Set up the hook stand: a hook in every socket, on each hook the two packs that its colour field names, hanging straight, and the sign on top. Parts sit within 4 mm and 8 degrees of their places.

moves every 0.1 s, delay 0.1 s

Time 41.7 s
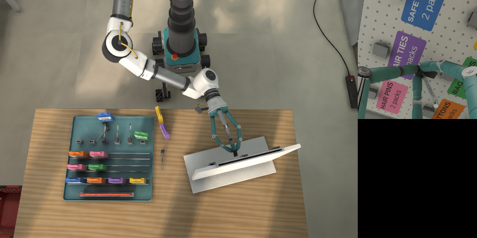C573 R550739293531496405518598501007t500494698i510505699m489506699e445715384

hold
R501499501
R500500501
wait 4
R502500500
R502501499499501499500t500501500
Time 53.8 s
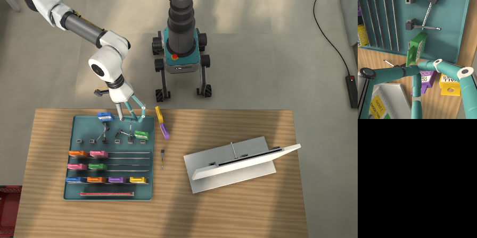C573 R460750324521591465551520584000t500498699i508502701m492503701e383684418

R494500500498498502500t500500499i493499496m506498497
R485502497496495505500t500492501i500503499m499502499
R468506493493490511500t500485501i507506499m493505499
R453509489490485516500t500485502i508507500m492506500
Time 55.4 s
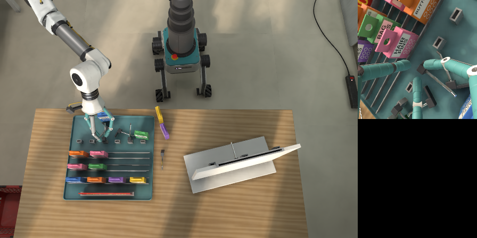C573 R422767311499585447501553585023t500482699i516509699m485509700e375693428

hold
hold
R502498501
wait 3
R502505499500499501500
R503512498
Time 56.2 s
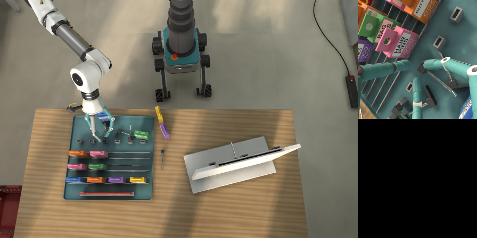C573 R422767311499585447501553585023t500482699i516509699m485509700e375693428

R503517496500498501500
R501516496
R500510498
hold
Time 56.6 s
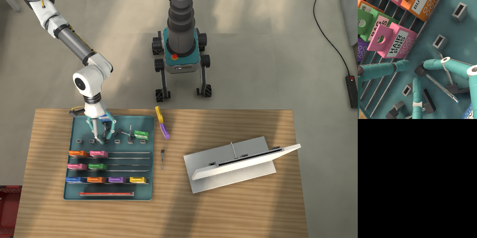C573 R422772310500585448499552585023t500482699i516509699m485509700e376694426

hold
hold
Rt500502500i498499500m502498500
Rt500504500i496498500m504497500
Rt500504500i496498500m504497500
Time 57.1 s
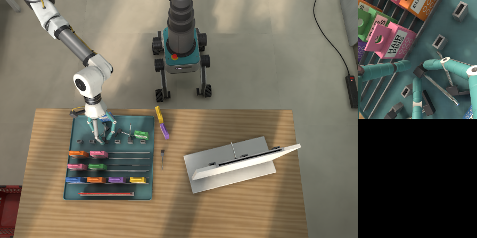C573 R423773310500585447499553585021t500483699i515508699m486508700e376694426

Rt500504500i496498500m505498500
Rt500504500i499500500m501500500
Rt500504501i500501500
Rt500504500i500500499
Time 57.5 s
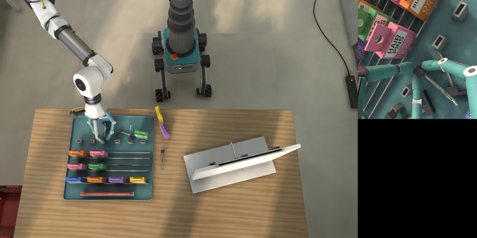C573 R423773310500585447499553585014t500488699i513507700m488507700e376695426

Rt500505500
Rt500502499i498499499m503499499
Rt500508496i489494496m512493495
Rt500515493i480489492m521488491
Rt500519492i475487490m525486489
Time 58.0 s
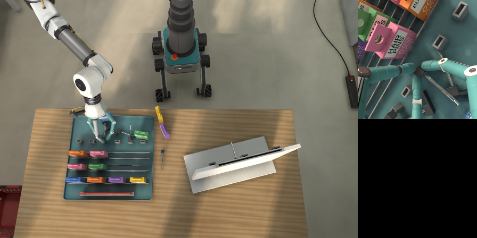C573 R423773309500585447499553585009t500492699i512506699m489505699e376694426

R501496502i476489490m524489489
R501487502i476490490m524491490
R503476501500501499500t500515494m525492490
R512460501502504496500t500512495i475490489m526492489e503485497
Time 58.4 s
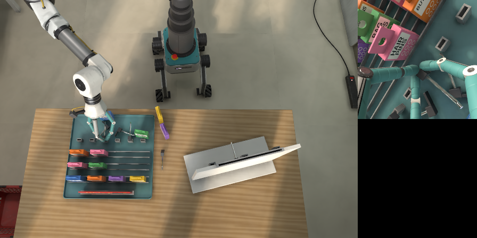C573 R423770310500585448500552585004t500498697i511504698m490503699e376694426

R525451502505507492500e508481490
R543448502509512487500i474491490e516478480
R556453503512516482500t500510496i480490491m520488490e522477474
R566459504515521479500m520488490
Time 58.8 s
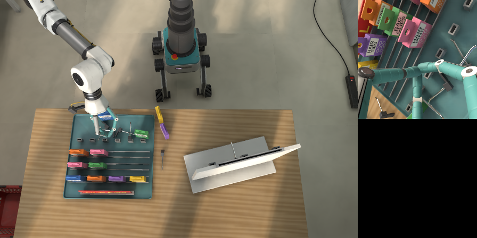C573 R434755310506589454517544588000t500501695i507503697m494504698e381687421

R559468504514520481500t500495504i500501502m501499502
R539481503510513488500
R517492502t500498503i498501501m503500501
Ri495499500m507498499
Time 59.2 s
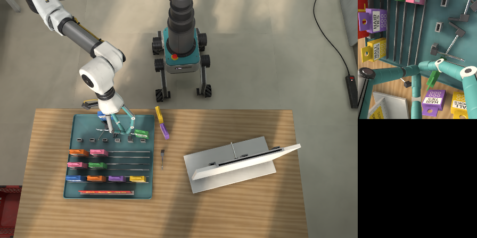C573 R450747311513592464538529588002t500497699i509503700m491503700e387682414

hold
Rt500496501i497499500m503500499
R501499501501500502500t500491500i502502499m498503498
R502498501503499505500t500486500i507505499m493506499
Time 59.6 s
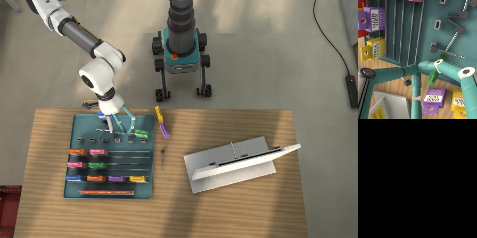C573 R450747311514592464539528588002t500496700i508503701m492503701e388682413

R503498500504499507500t500486500i510507500m490506500
R503498500505498508500i507505500
R502498500
R501498501502499504500
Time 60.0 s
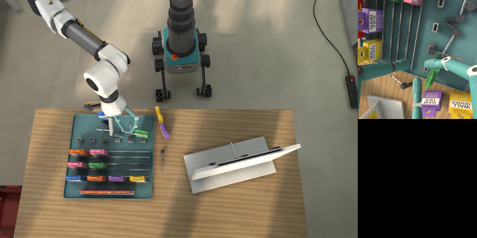C573 R450747311508595469535526590027t500480700i517510700m483510700e391680410

hold
hold
hold
B502500500
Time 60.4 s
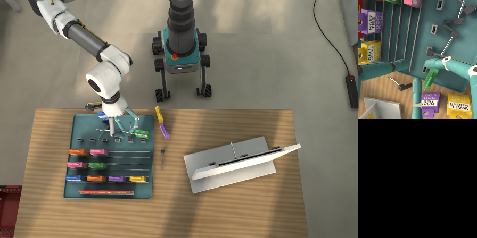C573 R450747311506595470534526590028t500480700i517510700m483510700e393680409

B511500500
B525500501
B540500501
B552500501
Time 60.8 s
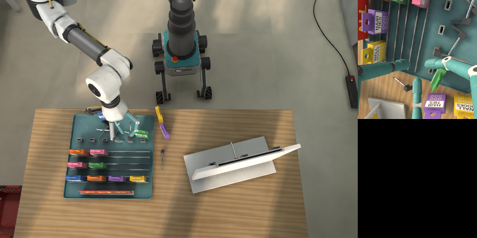C573 R451747305506595470534527590028t500480700i517510700m483510700e393680404

B558500501
B557500502
B551500502
B541500501
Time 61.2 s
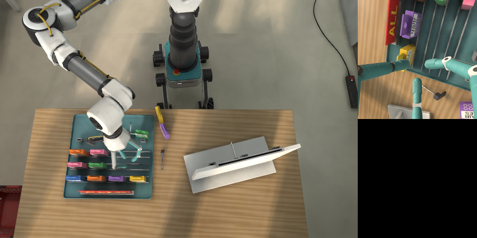C573 R454748281506595470534526590028t500480700i517510700m483510700e396680381

B527500501
hold
hold
hold
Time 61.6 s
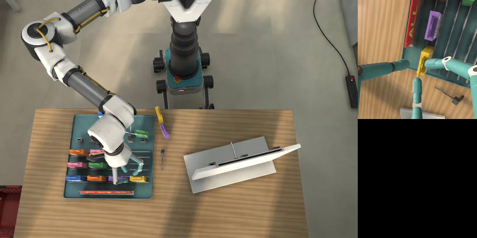C573 R455748271506595470534526591028t500480700i517510700m483510700e397680368

hold
hold
hold
hold
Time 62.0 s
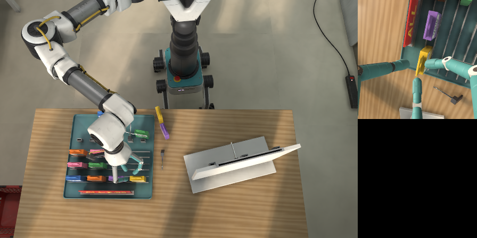C573 R455747272506595470534526591028t500480700i517510700m483510700e397680369

hold
R500499502
R497500507504503499500
R492502513508508498500
R485505523514515496500
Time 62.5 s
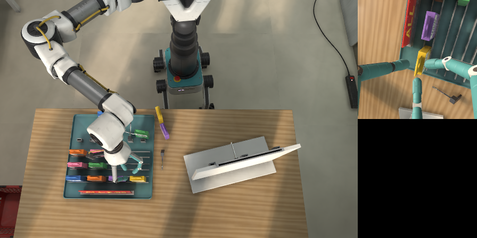C573 R454748273506596472535524590028t500480700i517510700m483510700e397680369

R478509532519521495500
R470512543523527495500
R465515550525531495500e486503513
R462517554526534497500
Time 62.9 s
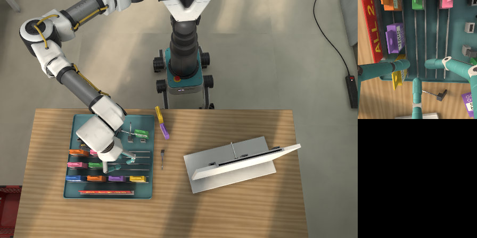C573 R447752285507599492558503582028t500480700i517510700m483510700e395680370

R462517556526535498500
R462518556527534500500
R462518554528533501500
R464517550531530502500e495508504
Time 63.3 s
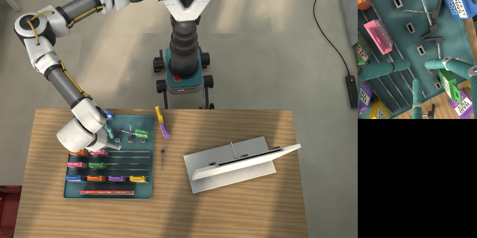C573 R434758306512598518585480549028t500480700i517510700m483510700e389682377

R468517545532527502500
R474521536530521502500
R480527528525516502500
R488530518516509501500
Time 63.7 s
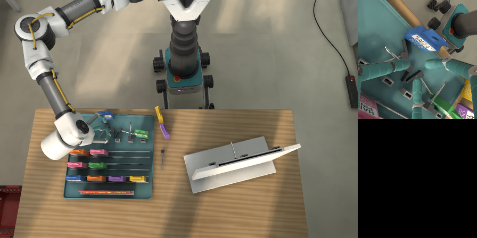C573 R424764322521586546595471512028t500480700i517510700m483510700e387685378

R494529509
R499520504503501500500
hold
R501502501500500501500
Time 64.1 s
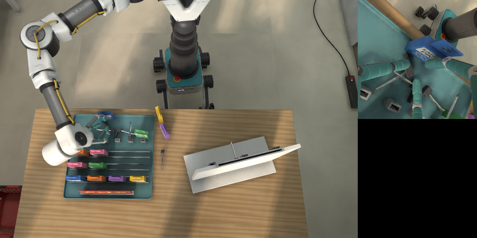C573 R421773326523581554595470503028t500480700i517510700m483510700e389690375

hold
hold
R503505500499498500500
R504512500500496500500
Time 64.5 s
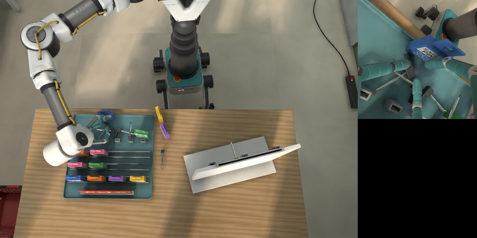C573 R421773325523581554596471504028t500480700i517510700m483510700e389691375

R504517500500496500500e509506490
R503516500
R502510501
R501505502m495501501
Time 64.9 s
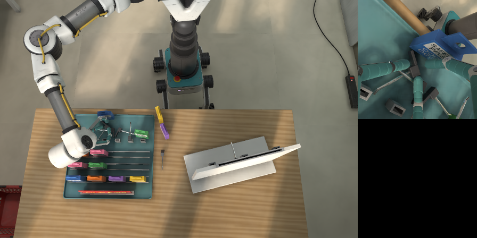C573 R422779325521581555595470507024t500480700i517510700m489509698e392692372

Rm492501502
Rm490501503
Rm488501503
Rm486501504
R501501502t500506500i496497500m493500503
R501500501m494500502
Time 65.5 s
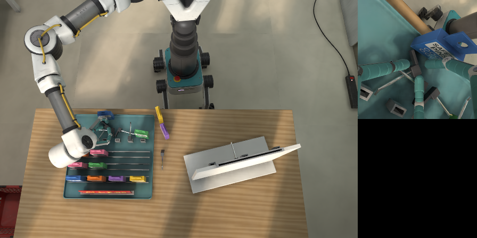C573 R422779325521581555595470507024t500480700i517510700m489510697e391692372

R501493501t500506500i496497500
R502483501t500500499i495498500m494499502
R508468502498500501500i495498500
R519454503494500503500t500498500i495498500
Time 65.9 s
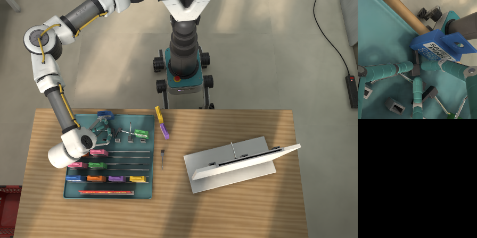C573 R422776325521581555595471507018t500485699i511506700m484509699e391692373

R535448504489501505500i496497500e490475514
R552449505484502508500t500499500i496497500e491471515
R565455504482506512500i496497500
R574462503483511516500t500501499i498499499m502499499
